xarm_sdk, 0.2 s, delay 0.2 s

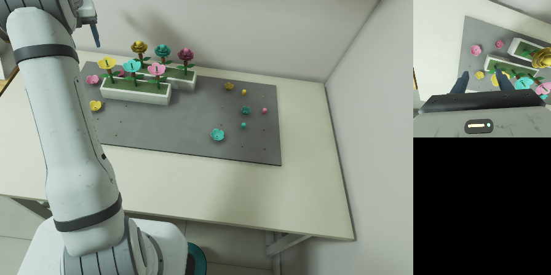R 653 265 193, -7 -3 -100, 34 -94 0, 62. Base. Camera 13 -130 738, 54 -2 -84, 9 -99 8
arm.set_servo_cartesian([653.5, 264.9, 193.4, 179.9, 4.1, 20.2])
arm.set_gripper_position(479)
base.move(0.0, 0.0, 0.0)

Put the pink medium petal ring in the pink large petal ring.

arm.set_servo_cartesian([663.8, 293.1, 112.2, 180.0, 7.9, 5.2])
arm.set_gripper_position(456)
base.move(0.1, 0.0, 0.0)
